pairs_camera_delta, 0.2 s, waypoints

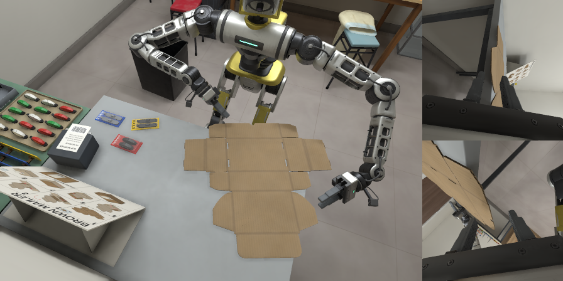R 57 -110 1048, 67 72 19, -11 -16 98, 60. L 381 210 856, -87 48 -11, -29 -68 -68, 30. Base. Camera 1630, 2 -56 -83

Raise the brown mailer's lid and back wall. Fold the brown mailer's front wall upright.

R: position x=+11 y=+7 z=+29 rotation rx=+1.6 ry=+5.3 rz=-0.6 | L: position x=-8 y=+12 z=+5 rotation rx=+9.1 ry=-20.8 rz=+2.7 | base forward=+0 left=+0 turn_left=+0.0
